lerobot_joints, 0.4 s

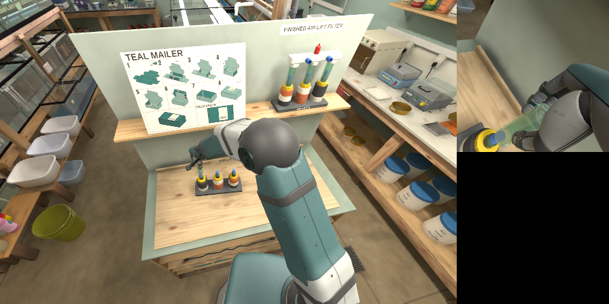R joints -46 39 101 3 0, 475 449 1127, 0 0 -100, 70 72 -1, 22, tips 15 26 124, 21 62 125, 4 63 125. Torso joints 860. Base. Head 14 49. Camera 15 191 1808, 63 15 -76, 23 -97 0
{"j1.pos": -45.8, "j2.pos": 38.9, "j3.pos": 101.1, "j4.pos": 3.3, "j5.pos": 0.1, "grip.pos": 23, "thumb_x.pos": 15.4, "thumb_y.pos": 25.6, "thumb_z.pos": 124.0, "index_x.pos": 21.5, "index_y.pos": 62.5, "index_z.pos": 125.4, "middle_x.pos": 3.6, "middle_y.pos": 62.7, "middle_z.pos": 124.8, "t1.pos": 859.5, "forward.pos": 0.0, "left.pos": 0.0, "turn_left.pos": 0.0, "pan.pos": 13.5, "tilt.pos": 49.5}

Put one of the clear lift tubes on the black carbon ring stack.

{"j1.pos": -46.0, "j2.pos": 40.0, "j3.pos": 101.0, "j4.pos": 2.0, "j5.pos": -0.3, "grip.pos": 7, "thumb_x.pos": 16.3, "thumb_y.pos": 37.0, "thumb_z.pos": 121.8, "index_x.pos": 20.8, "index_y.pos": 53.9, "index_z.pos": 122.9, "middle_x.pos": 3.8, "middle_y.pos": 59.1, "middle_z.pos": 123.5, "t1.pos": 859.5, "forward.pos": 0.0, "left.pos": 0.0, "turn_left.pos": 0.0, "pan.pos": 13.5, "tilt.pos": 49.5}
